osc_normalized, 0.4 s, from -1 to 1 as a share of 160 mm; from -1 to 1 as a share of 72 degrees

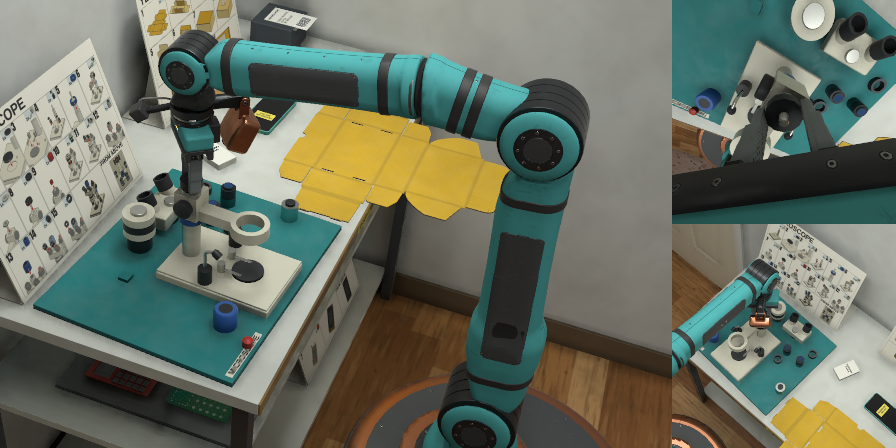R 631 -76 194, 0 0 -100, 51 -86 0, 37. Camera 249 1182 1158, 8 -78 -62, -98 -18 10

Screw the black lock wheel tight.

[-0.004, -0.001, -0.001, 0.000, 0.001, -0.002, 0.05]
